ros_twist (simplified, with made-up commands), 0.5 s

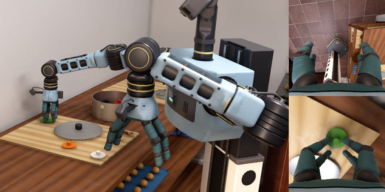R 401 -659 813, 0 0 -100, -37 -93 0, 29, tips 19 -23 130, 19 23 131, -19 23 131, -19 -23 131. L 402 347 1107, -1 0 -100, 63 -78 0, 112, tips 19 66 131, 19 -66 131, -19 -66 131, -19 66 131. Base. Camera 765 1210 1536, -38 -87 -30, -92 38 6

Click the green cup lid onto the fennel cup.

right_twist: {linear: {x: 0.000, y: 0.000, z: 0.000}, angular: {x: 0.00, y: 0.00, z: 0.00}}
right_gripper: {position: 0.008}
right_thumb: {thumb_x: 0.001, thumb_y: 0.020, thumb_z: -0.002}
right_index: {index_x: 0.000, index_y: -0.027, index_z: -0.006}
right_middle: {middle_x: 0.000, middle_y: -0.027, middle_z: -0.006}
right_ring: {ring_x: 0.000, ring_y: 0.028, ring_z: -0.006}
left_twist: {linear: {x: 0.000, y: 0.000, z: 0.000}, angular: {x: 0.00, y: 0.00, z: 0.00}}
left_gripper: {position: 0.112}
left_thumb: {thumb_x: 0.000, thumb_y: 0.000, thumb_z: 0.000}
left_index: {index_x: 0.000, index_y: 0.000, index_z: 0.000}
left_middle: {middle_x: 0.000, middle_y: 0.000, middle_z: 0.000}
left_ring: {ring_x: 0.000, ring_y: 0.000, ring_z: 0.000}
cmd_vel: {linear: {x: 0.000, y: 0.000}, angular: {z: 0.000}}
